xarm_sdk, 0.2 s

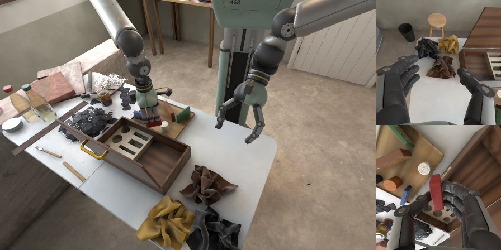R 455 -329 149, 1 1 -100, 91 41 1, 18, tips 0 -21 145, 23 14 147, 0 15 146, -23 16 146. L 582 -3 279, 66 -27 -70, -37 -93 0, 79, tips 0 49 145, 23 -48 146, 0 -47 147, -23 -48 146. Base. Camera 978 -32 729, -65 -18 -74, -22 97 -4
right.set_servo_cartesian([454.6, -329.0, 148.7, 179.5, -0.1, 113.9])
right.set_gripper_position(120)
right.move_thumb(0.0, -20.7, 144.7)
right.move_index(23.0, 13.9, 146.6)
right.move_middle(0.0, 14.9, 146.5)
right.move_ring(-23.0, 15.8, 146.4)
left.set_servo_cartesian([582.3, -2.7, 279.1, 179.7, -45.4, -21.8])
left.set_gripper_position(532)
left.move_thumb(0.0, 49.1, 145.0)
left.move_index(23.0, -47.8, 146.5)
left.move_middle(0.0, -47.5, 146.9)
left.move_ring(-23.0, -47.7, 146.4)
base.move(0.0, 0.0, 0.0)

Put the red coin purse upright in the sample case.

right.set_servo_cartesian([470.0, -347.1, 148.5, 179.5, -0.2, 105.9])
right.set_gripper_position(22)
right.move_thumb(0.0, -8.1, 140.4)
right.move_index(23.0, 7.6, 144.6)
right.move_middle(0.0, 8.7, 144.3)
right.move_ring(-23.0, 9.5, 144.4)
left.set_servo_cartesian([582.5, -2.6, 279.0, 179.8, -45.4, -21.8])
left.set_gripper_position(533)
left.move_thumb(0.0, 49.2, 144.9)
left.move_index(23.0, -47.4, 146.8)
left.move_middle(0.0, -47.6, 146.9)
left.move_ring(-23.0, -47.8, 146.3)
